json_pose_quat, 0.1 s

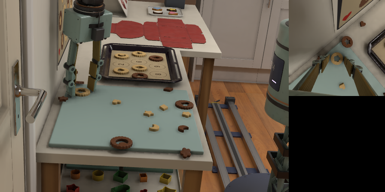R 813 254 840, 7 -8 -99, -74 -67 0, 67. Camera 685 1638 1399, -4 -92 -39, -100 2 7
{"arm": {"position": [0.813, 0.254, 0.840], "rotation": [0.021, 0.913, -0.406, 0.047], "gripper": 0.067}}

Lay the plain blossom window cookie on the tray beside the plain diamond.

{"arm": {"position": [0.813, 0.254, 0.839], "gripper": 0.053}}
